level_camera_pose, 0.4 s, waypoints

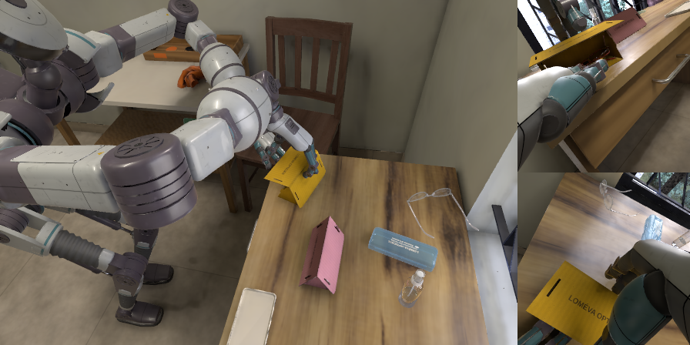R 31 704 723, -14 99 9, 85 17 -50, 115, tips 22 -14 152, 30 131 153, 6 113 158. L -47 844 833, 5 94 -34, -66 29 70, 35, tips 73 -128 91, 37 -178 119, 7 -191 124. Base. Camera 1548, -7 71 70, 100 10 0
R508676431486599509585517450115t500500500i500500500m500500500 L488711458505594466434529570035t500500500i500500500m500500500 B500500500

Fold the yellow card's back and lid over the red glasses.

R508677431485598509585517450119t499500500i500499501m500517497 L488714458498596471433520571020i500501500m495521520
